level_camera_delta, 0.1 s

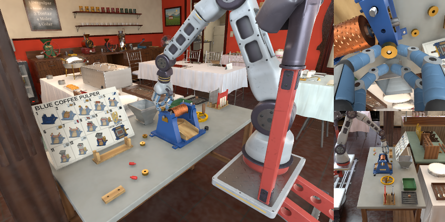R -40 369 967, -12 97 23, -89 -1 -46, 22, tips 19 -19 146, 18 19 147, -18 9 144, -18 -9 144. Base. Camera 550, -1 38 92, 100 3 0

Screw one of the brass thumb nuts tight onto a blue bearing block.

R507500502501549499485t500506498i500488496m500499499r500501499 B500500500
